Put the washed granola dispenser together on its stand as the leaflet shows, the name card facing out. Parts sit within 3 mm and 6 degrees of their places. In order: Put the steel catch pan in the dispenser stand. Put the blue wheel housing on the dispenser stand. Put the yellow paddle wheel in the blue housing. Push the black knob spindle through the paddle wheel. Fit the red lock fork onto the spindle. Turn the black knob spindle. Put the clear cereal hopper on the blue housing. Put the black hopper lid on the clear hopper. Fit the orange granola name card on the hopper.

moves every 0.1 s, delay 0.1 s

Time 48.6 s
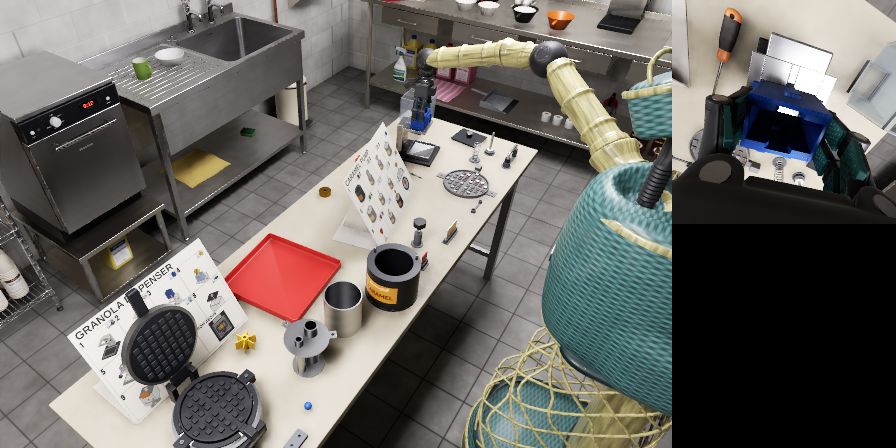C540 R587757735500600500542500591076e671666655

hold
hold
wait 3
R500499498
hold
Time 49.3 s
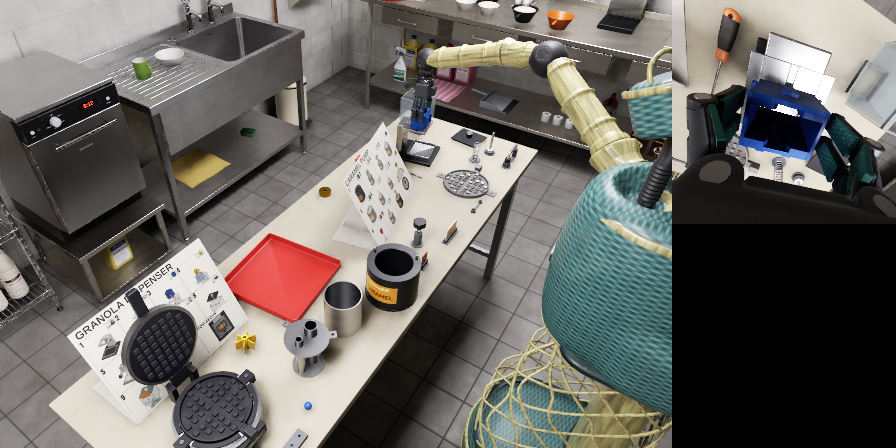C540 R588757735500600501542499591092e671666655

hold
hold
R499497499
R499493499
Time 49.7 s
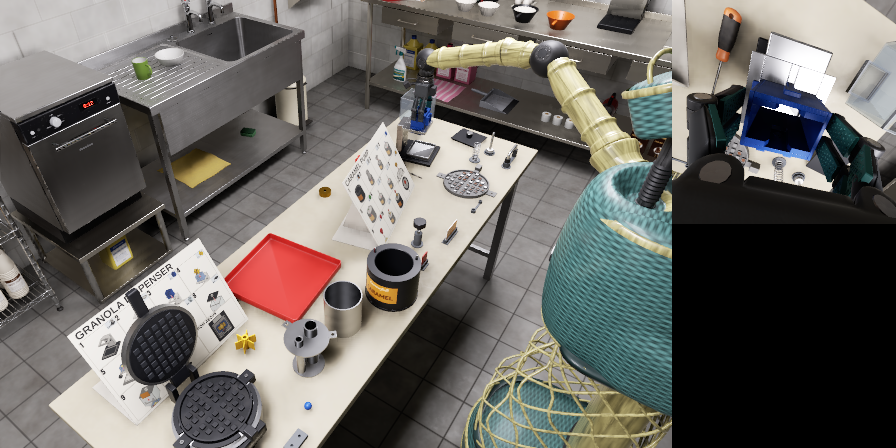C540 R588757735500600501542499591092e672665655

R500488499
R500484499500501500500
R497477497500503500500e502493498
R494472495500506500460
